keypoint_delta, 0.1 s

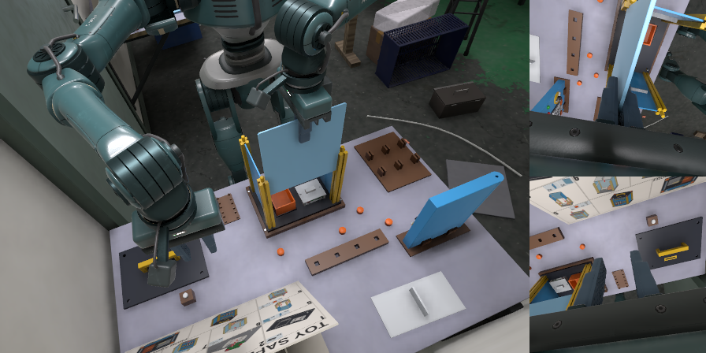R -153 465 196, 0 100 0, -95 0 -30, 32. L 28 439 406, 0 100 0, -36 0 93, 3. Base. Camera 768, -8 81 58, 100 10 0

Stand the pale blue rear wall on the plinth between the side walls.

R500500500 L501551501501500496497500504
